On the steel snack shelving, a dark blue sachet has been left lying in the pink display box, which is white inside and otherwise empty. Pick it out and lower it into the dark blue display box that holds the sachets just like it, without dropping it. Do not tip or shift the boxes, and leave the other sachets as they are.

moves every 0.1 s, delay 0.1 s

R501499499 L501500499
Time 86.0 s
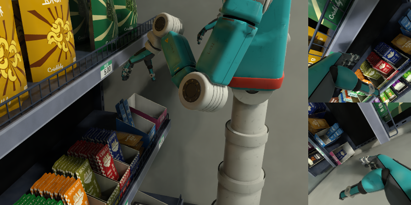C523 R553575555500600500404500528063t510492581i514569582m503570583r492570580l481569568e597562512 L493577460500600500596500472064t510508581i514431582m503430583r492430580l481431568e529569413

R501501499 L501501499
R501505499e503503501 L501505499e502507503
R500511498e505508502 L500511498e504514504
R500516498e505513502 L500516499e503520505
R501520499e504517501 L501521499e504523504
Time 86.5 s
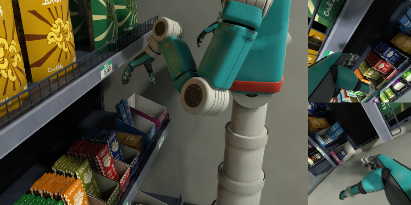C523 R553579555500600500404500528063t510492581i514569582m503570583r492570580l481569568e598563512 L493580460500600500596500472064t510508581i514431582m503430583r492430580l481431568e530571414

R501525499e503519500 L501526499e505525502
R501526499e503519499 L501526499e505524502
R501523499e502519500 L500523498e503523502
R500520499e501519501 L501521498e502523503
R500520499e501519501 L501521499e501523503
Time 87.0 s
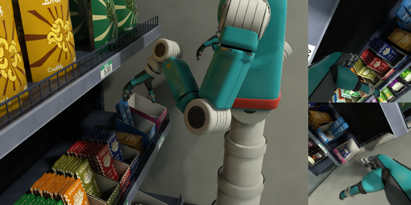C523 R553592555500600500404500528063t510492581i514569582m503570583r492570580l481569568e600573512 L493593460500600500596500472064t510508581i514431582m503430583r492430580l481431568e532584415

R501521499e502519501 L501521499e501523503
R501521499e502519501 L500521499e501523503
R501521499e501519501 L500521499e501523503
R501521498e501519500 L501522499e502523503
R501521498e501519500 L501522499e502523502
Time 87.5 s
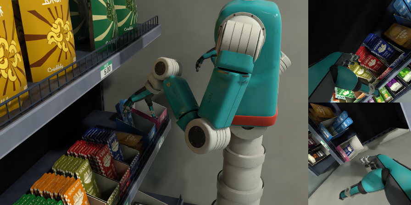C523 R553604555500600500404500528063t510492581i514569582m503570583r492570580l481569568e601583512 L493605460500600500596500472064t510508581i514431582m503430583r492430580l481431568e533596416

R500520499e501519501 L501521499e501522503
R500520499e500519501 L501520499e501522503
R501519499e501518501 L501519499e500522503
R501520499e501518501 L500520499e501522503
R500520499e501518501 L500520499e502522504
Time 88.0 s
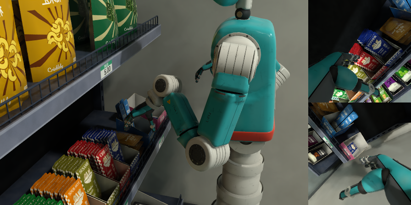C523 R553615555500600500404500528063t510492581i514569582m503570583r492570580l481569568e602593512 L493616461500600500596500472064t510508581i514431582m503430583r492430580l481431568e534608417

R500520499e501518501 L501520498e502522504
R501518499e501518501 L501518498e501523505
R501515499e502517502 L501515499e499523507
R501510499e502511502 L500510499e500517507
Re502504502 L500504499e502508505
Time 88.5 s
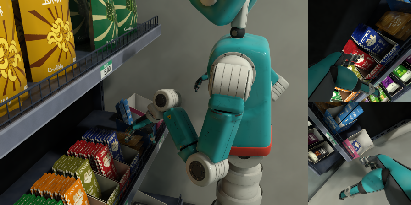C523 R553625555500600500404500528063t510492581i514569582m503570583r492570580l481569568e603603512 L493626460500600500596500472064t510508581i514431582m503430583r492430580l481431568e535620420

L501501499
hold
hold
hold
Rt500498499i500502499
Rt500493497i500508496m500505498r500503499l500501499
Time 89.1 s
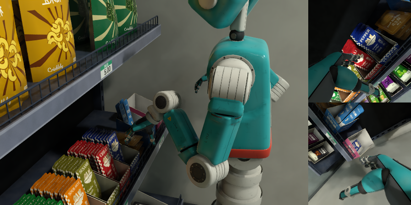C523 R553625555500600500404500528063t510492581i514569582m503570583r492570580l481569568e603604513 L493626460500600500596500472064t510508581i514431582m503430583r492430580l481431568e536622421

Rt500488493i500514492m500512494r500509496l499505497
Rt500486490i500515489m500513491r500514491l499510492
Rt500489491i500511491m500513490r500514490l499511491
Rl499510490
Rr500505495
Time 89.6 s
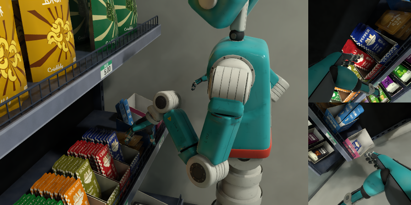C523 R553625555500600500404500528063t510478572i514585572m503583575r492583573l481577562e603604513 L493626460500600500596500472064t510508581i514431582m503430583r492430580l481431568e536622421

Rl499504495
R500500499t500501501i500497503m500497503r500496503l501498503
R496501500500503502500t500506506i500490508m500490508r500492507l501496505 L501502495
R491502501500508504500t500509507i500496503m500497502r500495504l501497504 L501505491e501500488
R486503502499512505500t500514508i500493504m500496501r500496503l501497503 L501508486e503500482
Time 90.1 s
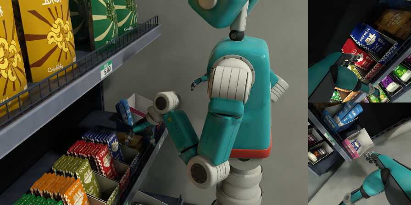C523 R553625555499600500404499529063t510477572i514584573m502584574r492584572l480580558e603604513 L493627460500600500596500472064t510508581i514431582m503430583r492430580l481431568e536622420

R482504503498515506500t500501500i500496502m500496502r500496502l501496503 L502510483
R480505505498516507500m500496503 L502512480
R479506505499517508500t500496499m500497503 L502513477
R479506504499517508500t500500501 L502514476
R479505504499517508500 L502515475
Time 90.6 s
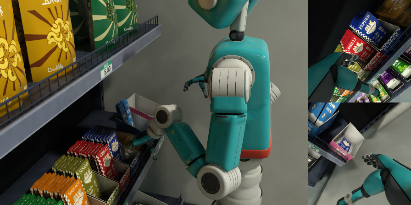C523 R541628558486599499418489557063t510482576i514577577m503578578r492578576l482575562e597610512 L493633450500600500596500472064t510508581i514431582m503430583r492430580l481431568e541622409

R479505504498517508500t500510504i500494503m500496501 L502515475
R479505504498517508500t500499499i500500501m501500500 L502514476
R479506504498517507500t500499500i500501500m500501500 L502514476
R479506505498517507500t500497498 L502515475
R479507505498517506500 L502514476
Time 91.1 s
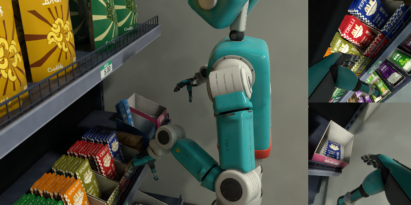C523 R530632560473596502442482579063t510485578i514576578m503577579r492578576l482575562e585617509 L494641437500600500596500472064t510508581i514431582m503430583r492430580l481431568e549617397

R478507504498518504500 L502513478
R478507504497518502500e473505499 L502511481
R479508504496518500500e476502504 L502510484
R480509505496518499500e475501505 L502508488
R479508505496518499500e473499506 L501505492
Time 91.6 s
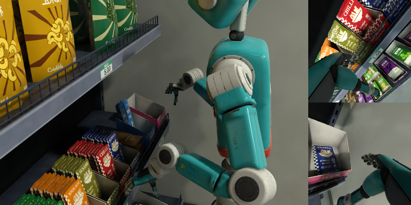C523 R518636563469595506472485595063t510485577i514577578m503578579r492578576l482575562e571621507 L495648427500600500596500472064t510508581i514431582m503430583r492430580l481431568e554611389

R479508505496518498500e473497508 L501502495
R479508505495518498500e473495509
R481508505495517498500e473494510
R482508505496516498500e473493508
R485506503497513499500e477493506
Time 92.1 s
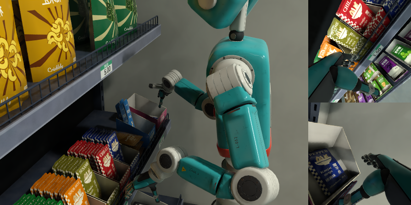C523 R506641566475597507503494600063t510485577i514577578m503578579r492578576l482575562e557620511 L495649425500600500596500472064t510508581i514431582m503430583r492430580l481431568e555610387

R489504502498510500500e484493505
R495502501
R499500500499502500500
hold
hold
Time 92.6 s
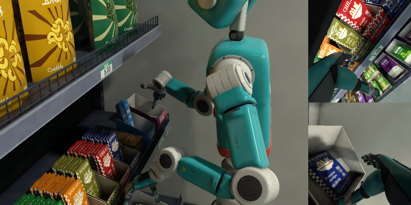C523 R502642567477597507515496599063t510485577i514577578m503578579r492578576l482575562e550617513 L495648425500600500596500472064t510508581i514431582m503430583r492430580l481431568e555610387

hold
hold
hold
R502499499
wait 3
R498510501500499500500
R495522501
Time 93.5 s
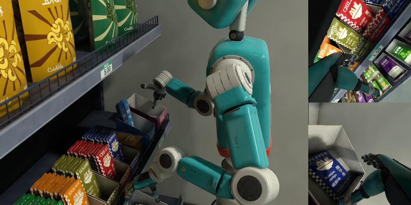C523 R502643566477597507515497599063t510485577i514577578m503578579r492578576l482575562e550617513 L495648425500600500596500472064t510508581i514431582m503430583r492430580l481431568e555610387

R494528502
R494529502501499500500
R495526501
R497521500
R499516500
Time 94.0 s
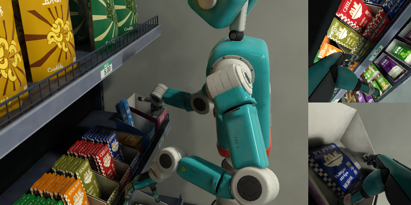C523 R499657567477597507514496599063t510485577i514577578m503578579r492578576l482575562e547616513 L495648425500600500596500472064t510508581i514431582m503430583r492430580l481431568e555610387

R499512500
R500507500
hold
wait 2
Rt500504502i500494503m500494503r500496503l500495505
hold
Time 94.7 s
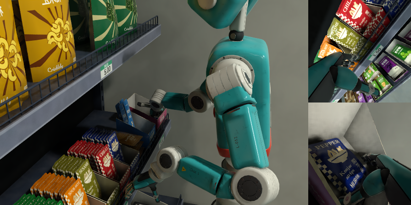C523 R498662568477597507514496599063t510485577i514577578m503578579r492578576l482575562e545615514 L495648425500600500596500472064t510508581i514431582m503430583r492430580l481431568e555610387

Ri500495503m500494503r500496503
Rt500502502i500496502m500495502r500495502l500494504
Ri500496502m500495501r500494502l500495503
Ri500496502m500495501r500494501
Rt500496498i500497501m500495500l500496502
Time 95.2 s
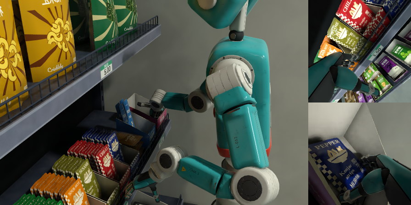C523 R498662568477597507514496599063t510489580i514570582m503569583r492571580l482567569e545615514 L495648425500600500596500472064t510508581i514431582m503430583r492430580l481431568e555610387

Ri500494500m500495500r500495500l500496502
Rm500495500r500495500l500496502
Ri500496500m500495500r500495500l500496502
Ri500495500m500495500r500495500l500496501
Rt500498498i500495500m500495500r500495500l500495501
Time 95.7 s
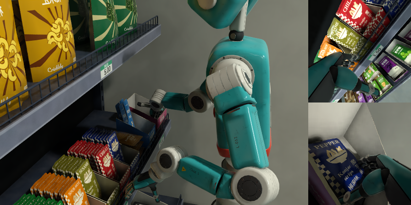C523 R498662568477597507514496599063t510485578i514562583m503562583r492563580l482561571e545615514 L495648425500600500596500472064t510508581i514431582m503430583r492430580l481431568e555610387

Rt500497498m500495500r500495500l500494500
Ri500495500m500495500r500495500l500495500
Ri500495500m500495500r500495500l500495500
Ri500495500m500495500r500495500l500495500
Ri500495500m500495500r500495500l500495500
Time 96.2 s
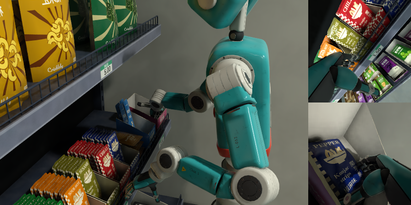C523 R498662568477597507514496599063t510482576i514555583m503555583r492555580l482553572e545615514 L495648425500600500596500472064t510508581i514431582m503430583r492430580l481431568e555610387

Ri500495500m500495500r500495500l500495500
R501498500i500495500m500495500r500495500l500495500
R501497500i500495500m500495500r500495500l500495500
Ri500495500m500495500r500495500l500495500
R501499499i500495500m500495500r500495500l500495500
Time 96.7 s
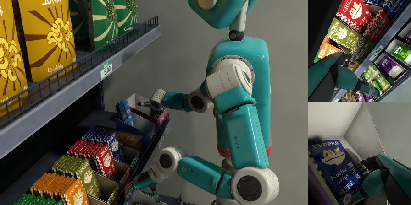C523 R498661568477597507514496599056t510482576i514548583m503548583r492548580l482545572e545615514 L495648425500600500596500472064t510508581i514431582m503430583r492430580l481431568e555610387

Ri500495500m500495500r500495500l500495500
Ri500495500m500495500r500495500l500495500
Ri500495500m500495500r500495500l500495500
Ri500495500m500495500r500495500l501495500
Ri500494500m500494500r500495500l501494500
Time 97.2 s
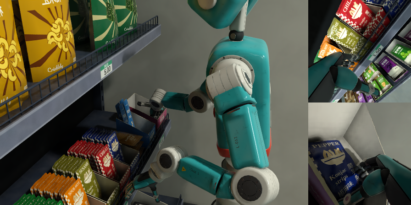C523 R499661568477597507514496599048t510482576i514540583m503540583r492540580l481538572e545615514 L495648425500600500596500472064t510508581i514431582m503430583r492430580l481431568e555610387

Ri500494500m500494500r500495500l501495500
R501498499i500494499m500494499r500495500l501496500
R501497499i500494498m500494499r500495500
Ri500495498m500494499r500495500
Rt500504502i500499499m500499499r500496500l500499500
